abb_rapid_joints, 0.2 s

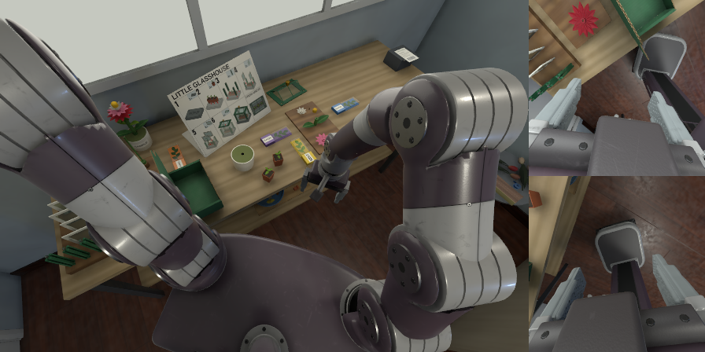R joints -24 21 16 119 1 24 29, 350 -54 1077, 0 0 -100, -9 -100 0, 94. L joints 65 1 10 130 0 39 -65, 169 429 1174, 0 0 -100, 0 -100 0, 94. Torso joints 856. Base. Camera 3 22 1715, 48 14 -87, 28 -96 0
T_ROB_R: MoveAbsJ [-24.4,20.7,16.4,119.3,0.8,23.7,28.7], vmax, fine, tool0;
T_ROB_R: g_MoveTo 94.0;
T_ROB_L: MoveAbsJ [65.1,0.6,10.3,130.2,-0.1,39.0,-65.0], vmax, fine, tool0;
T_ROB_L: g_MoveTo 94.0;
Set_torso [856.2];
Set_base [0.0,0.0,0.0];

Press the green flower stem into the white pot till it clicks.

T_ROB_R: MoveAbsJ [-24.1,20.8,16.4,119.2,0.9,23.7,28.4], vmax, fine, tool0;
T_ROB_L: MoveAbsJ [64.8,0.4,10.3,130.4,-0.1,38.9,-64.8], vmax, fine, tool0;
Set_base [-21.3,41.1,-4.7];
